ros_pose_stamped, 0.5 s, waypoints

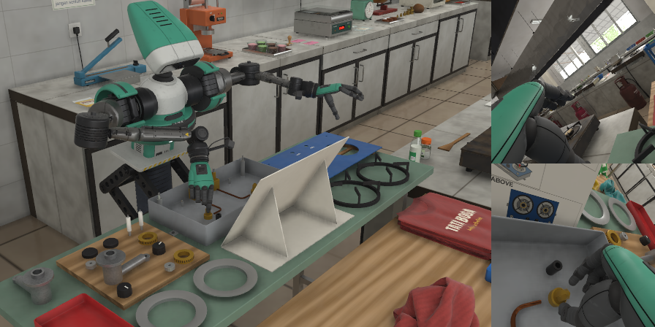R 480 -205 56, 0 0 -100, 77 -64 0, 15, tips 15 26 124, 15 68 125, 6 43 74, -10 40 66, -21 39 60. L 556 495 222, 64 30 -71, -64 -30 -71, 96, tips 15 12 123, 21 -106 124, 4 -106 125, -13 -107 122, -28 -104 102. Base. Camera 1584 -1305 872, -60 70 -40, 76 65 0
right_pose: {position: {x: 0.4797, y: -0.2049, z: 0.0559}, orientation: {x: 0.905, y: 0.425, z: -0.001, w: 0.001}}
right_gripper: {position: 0.0151}
right_thumb: {thumb_x: 0.0146, thumb_y: 0.0256, thumb_z: 0.1240}
right_index: {index_x: 0.0150, index_y: 0.0679, index_z: 0.1253}
right_middle: {middle_x: 0.0064, middle_y: 0.0434, middle_z: 0.0738}
right_ring: {ring_x: -0.0098, ring_y: 0.0403, ring_z: 0.0659}
right_little: {little_x: -0.0211, little_y: 0.0394, little_z: 0.0597}
left_pose: {position: {x: 0.5560, y: 0.4949, z: 0.2223}, orientation: {x: -0.781, y: 0.493, z: -0.206, w: 0.323}}
left_gripper: {position: 0.0960}
left_thumb: {thumb_x: 0.0151, thumb_y: 0.0120, thumb_z: 0.1231}
left_index: {index_x: 0.0211, index_y: -0.1057, index_z: 0.1242}
left_middle: {middle_x: 0.0040, middle_y: -0.1062, middle_z: 0.1253}
left_ring: {ring_x: -0.0125, ring_y: -0.1069, ring_z: 0.1215}
left_little: {little_x: -0.0281, little_y: -0.1044, little_z: 0.1022}
base: {forward: 0.0000, left: 0.0000, turn_left: 0.000}

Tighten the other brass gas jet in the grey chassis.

right_pose: {position: {x: 0.4799, y: -0.2047, z: 0.0617}, orientation: {x: 0.712, y: 0.703, z: -0.004, w: -0.001}}
right_gripper: {position: 0.0153}
right_thumb: {thumb_x: 0.0147, thumb_y: 0.0254, thumb_z: 0.1240}
right_index: {index_x: 0.0148, index_y: 0.0675, index_z: 0.1253}
right_middle: {middle_x: 0.0063, middle_y: 0.0436, middle_z: 0.0739}
right_ring: {ring_x: -0.0099, ring_y: 0.0402, ring_z: 0.0649}
right_little: {little_x: -0.0212, little_y: 0.0393, little_z: 0.0595}
left_pose: {position: {x: 0.5562, y: 0.4951, z: 0.2224}, orientation: {x: -0.781, y: 0.493, z: -0.206, w: 0.323}}
base: {forward: 0.0000, left: 0.0001, turn_left: 0.001}
